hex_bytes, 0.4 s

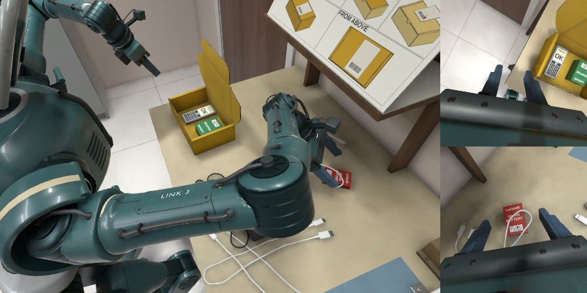R 234 572 414, 65 72 -24, -34 0 -94, 88. L -250 484 754, 34 91 26, 60 0 -80, 40. Base. Camera 624, -6 75 66, 100 8 0

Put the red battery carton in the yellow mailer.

8007F29E68178047F2328800800800800800800A2B800800800
